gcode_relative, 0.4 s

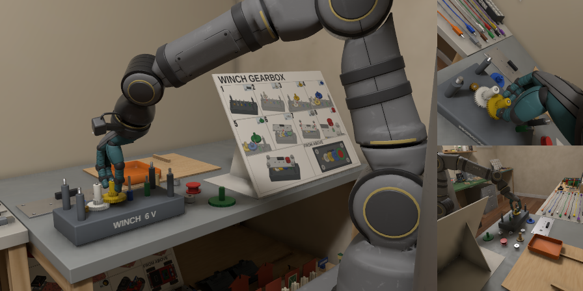R 480 194 77, 0 0 -100, 100 -1 0, 22, tips 13 22 105, 20 57 105, 6 57 106. Base. Camera -160 508 290, 73 -65 -20, -67 -75 -1

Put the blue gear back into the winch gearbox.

G91 G1 X4.9 Y1.9 Z30.1 A0.3 B0.3 C12.7 S21.8
